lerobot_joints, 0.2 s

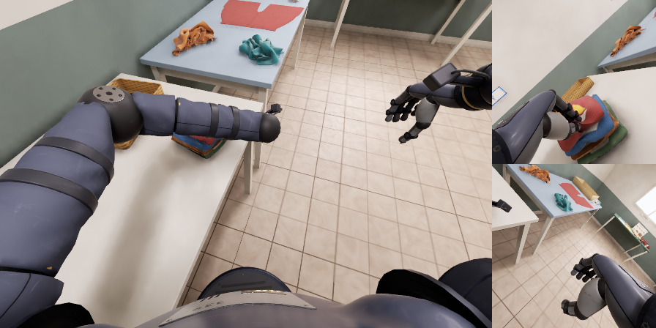R joints 129 94 -109 132 -105 80 -134, 414 -377 243, 0 0 -100, 99 -13 0, 51, tips 15 14 124, 21 79 125, 4 79 125, -12 80 121, -28 82 109. L joints 87 -2 -112 79 41 -115 125, 595 52 102, 30 42 -86, -60 -61 -51, 0, tips 13 -40 125, 22 -52 126, 4 -55 127, -13 -48 122, -28 -50 109. Torso joints 657. Base. Head -5 55. Camera 122 -6 558, 57 -5 -82, -9 -100 0
{"right_j1.pos": 128.9, "right_j2.pos": 94.4, "right_j3.pos": -109.4, "right_j4.pos": 132.4, "right_j5.pos": -105.4, "right_j6.pos": 80.1, "right_j7.pos": -134.1, "right_grip.pos": 53, "right_thumb_x.pos": 15.1, "right_thumb_y.pos": 13.9, "right_thumb_z.pos": 124.0, "right_index_x.pos": 21.1, "right_index_y.pos": 79.5, "right_index_z.pos": 125.4, "right_middle_x.pos": 4.0, "right_middle_y.pos": 79.3, "right_middle_z.pos": 125.2, "right_ring_x.pos": -12.5, "right_ring_y.pos": 79.7, "right_ring_z.pos": 121.3, "right_little_x.pos": -27.9, "right_little_y.pos": 82.0, "right_little_z.pos": 108.8, "left_j1.pos": 87.0, "left_j2.pos": -1.7, "left_j3.pos": -112.0, "left_j4.pos": 79.1, "left_j5.pos": 40.6, "left_j6.pos": -114.8, "left_j7.pos": 125.1, "left_grip.pos": 0, "left_thumb_x.pos": 13.0, "left_thumb_y.pos": -40.1, "left_thumb_z.pos": 125.0, "left_index_x.pos": 21.9, "left_index_y.pos": -52.4, "left_index_z.pos": 126.3, "left_middle_x.pos": 4.2, "left_middle_y.pos": -54.8, "left_middle_z.pos": 126.9, "left_ring_x.pos": -12.8, "left_ring_y.pos": -48.2, "left_ring_z.pos": 121.9, "left_little_x.pos": -28.0, "left_little_y.pos": -50.1, "left_little_z.pos": 109.1, "t1.pos": 657.2, "forward.pos": 0.0, "left.pos": 0.0, "turn_left.pos": 0.0, "pan.pos": -4.9, "tilt.pos": 55.0}

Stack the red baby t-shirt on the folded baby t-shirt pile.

{"right_j1.pos": 128.9, "right_j2.pos": 94.4, "right_j3.pos": -109.4, "right_j4.pos": 132.4, "right_j5.pos": -105.4, "right_j6.pos": 80.1, "right_j7.pos": -134.1, "right_grip.pos": 53, "right_thumb_x.pos": 15.1, "right_thumb_y.pos": 13.9, "right_thumb_z.pos": 124.0, "right_index_x.pos": 21.0, "right_index_y.pos": 79.5, "right_index_z.pos": 125.4, "right_middle_x.pos": 4.1, "right_middle_y.pos": 79.8, "right_middle_z.pos": 125.1, "right_ring_x.pos": -12.5, "right_ring_y.pos": 79.8, "right_ring_z.pos": 121.2, "right_little_x.pos": -27.8, "right_little_y.pos": 82.1, "right_little_z.pos": 108.7, "left_j1.pos": 87.0, "left_j2.pos": -1.7, "left_j3.pos": -112.0, "left_j4.pos": 79.1, "left_j5.pos": 40.6, "left_j6.pos": -114.9, "left_j7.pos": 125.1, "left_grip.pos": 18, "left_thumb_x.pos": 15.0, "left_thumb_y.pos": -28.1, "left_thumb_z.pos": 123.9, "left_index_x.pos": 20.9, "left_index_y.pos": -66.0, "left_index_z.pos": 125.7, "left_middle_x.pos": 4.2, "left_middle_y.pos": -65.0, "left_middle_z.pos": 124.8, "left_ring_x.pos": -12.8, "left_ring_y.pos": -63.7, "left_ring_z.pos": 122.0, "left_little_x.pos": -28.7, "left_little_y.pos": -68.0, "left_little_z.pos": 109.7, "t1.pos": 657.2, "forward.pos": 0.0, "left.pos": 0.0, "turn_left.pos": 0.0, "pan.pos": -5.0, "tilt.pos": 55.0}
